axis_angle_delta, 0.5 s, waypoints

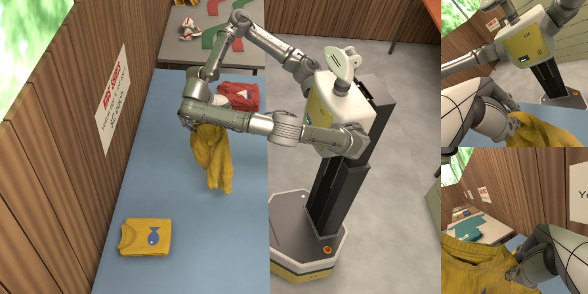R 653 -52 392, -28 70 -65, 93 37 0, 0, tips 17 44 135, 26 55 136, 7 55 136, -12 51 131. L 570 31 494, -1 1 -100, 89 45 0, 0, tips 19 -52 131, 26 -65 137, 5 -58 135, -11 -53 132. Base. Camera 877 1109 1590, -19 -64 -74, -97 23 4

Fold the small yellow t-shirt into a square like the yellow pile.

right position: 2.8 -0.2 2.6; rotation: -0.67 -0.36 0.65 18.6; thumb: 0.8 4.8 -2.9; index: -0.9 -2.9 -1.6; middle: -0.2 -1.6 -0.9; ring: 0.0 0.0 0.0
left position: 0.0 0.8 -0.4; rotation: 0.00 0.00 1.00 15.2; thumb: 0.4 -3.3 -2.2; index: -0.6 3.1 -1.5; middle: 0.1 1.4 -0.7; ring: 0.0 0.0 0.0
base: 0.0 0.0 0.0
